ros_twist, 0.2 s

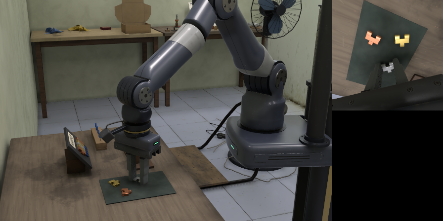R 476 347 17, -1 0 -100, 79 -62 0, 26. Camera 454 1231 490, -5 -95 -32, -100 6 0

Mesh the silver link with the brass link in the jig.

twist: {linear: {x: 0.000, y: 0.000, z: 0.000}, angular: {x: 0.00, y: 0.00, z: 0.00}}
gripper: {position: 0.018}
